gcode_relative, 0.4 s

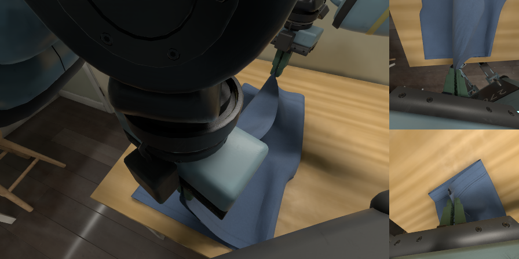R 592 -351 885, 0 0 -100, -85 -53 0, 4. L 306 -30 956, 0 1 -100, -81 -58 0, 3. Base. Head -14 52. Camera 226 -18 1171, 60 -15 -78, -25 -97 0

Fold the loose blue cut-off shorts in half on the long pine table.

T1 G91 G1 X1.4 Y1.4 Z-2.1 A-0.8 B0.7 C0.5 S2.5
T2 G91 G1 X1.9 Y2.8 Z-4.1 A-0.8 B1.0 C0.3 S2.1
